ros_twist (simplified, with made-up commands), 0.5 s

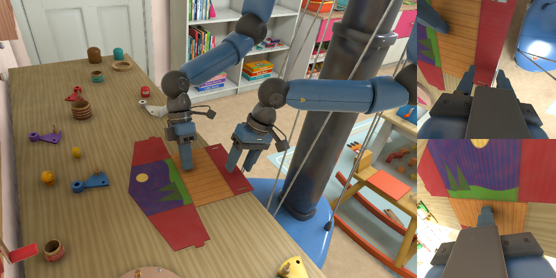R 460 -10 15, 6 47 -88, -8 -88 -47, 0. L 343 74 33, 28 -3 -96, -95 11 -28, 50. Camera 736 512 560, -44 -67 -61, -86 50 7

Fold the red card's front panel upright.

right_twist: {linear: {x: 0.004, y: 0.000, z: 0.000}, angular: {x: 0.00, y: 0.00, z: 0.00}}
right_gripper: {position: 0.000}
left_twist: {linear: {x: -0.004, y: -0.001, z: -0.012}, angular: {x: 0.00, y: 0.00, z: -0.01}}
left_gripper: {position: 0.050}
